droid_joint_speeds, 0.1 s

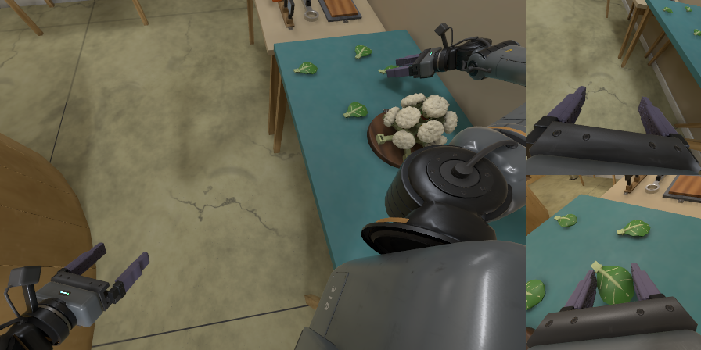R joints 75 124 -122 64 9 48 -93, 115 -877 57, 77 -15 -62, -18 -98 0, 61. L joints 48 45 -39 119 -71 -4 -103, 463 69 126, 20 -72 -66, -94 -33 7, 94. Torso joints 317. Base. Camera 190 -52 607, 21 -36 -91, -87 -50 0

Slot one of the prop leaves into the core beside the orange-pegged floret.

[-1.21, 0.05, 0.97, 0.59, -0.90, -0.52, 0.12, 0.36, 0.00, -0.01, 0.00, 0.00, 0.00, -0.01, 0.00, 0.00, 0.002, 0.000, 0.000, 0.00]
